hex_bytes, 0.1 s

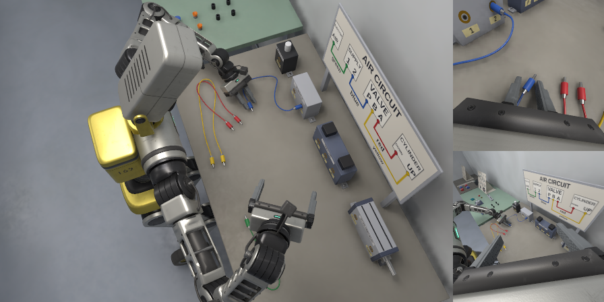R 106 881 284, 29 47 84, 95 -8 -29, 110. L 39 1346 793, 54 64 -55, -72 0 -70, 30. Base. Camera 1364, -3 91 40, 100 4 0

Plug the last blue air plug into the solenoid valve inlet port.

800800800800800800000800800800800800800F34800800800
